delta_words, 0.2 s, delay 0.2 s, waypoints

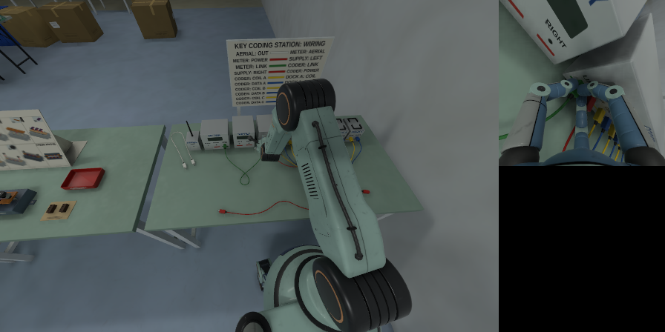R 77 715 636, -4 62 78, 86 -37 34, 4, tips 0 -15 145, 1 0 139, -13 7 145. Base. Head -11 56. Camera 767, 0 83 56, 100 0 0

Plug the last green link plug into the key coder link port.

R right 1 down 1 near 3 tipaway 0 open 12t499525484i485491488m528480475 B500500500
